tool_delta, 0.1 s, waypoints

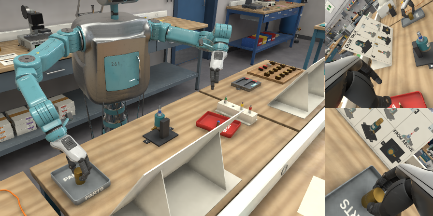R -251 618 667, 0 100 0, 82 -1 -57, 26, tips 15 26 124, 24 66 125, 7 66 125. L 226 451 1041, 0 100 0, 17 0 99, 20, tips 15 -22 124, 15 -71 126, 7 -43 74. Base. Camera 660, 2 48 88, 100 -3 0

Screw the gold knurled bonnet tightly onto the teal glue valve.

R502500476500500500485t501513497i499495499m499493498 L501500500500501500499t500500500i500500500m500500500 B500500500
